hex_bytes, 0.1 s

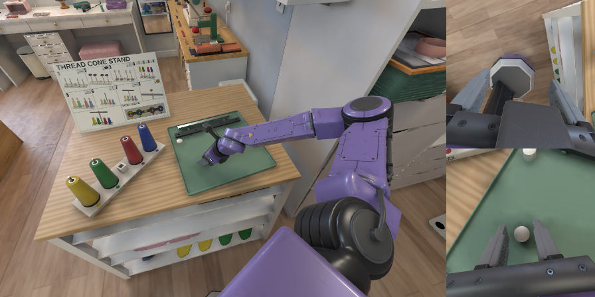R -75 605 496, -53 79 31, 50 0 86, 40. L -459 412 14, 0 100 0, 23 0 97, 94. Base. Camera 640, 0 74 67, 100 0 0

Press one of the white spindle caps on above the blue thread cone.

800800800800800800924800800800800800800000800800800
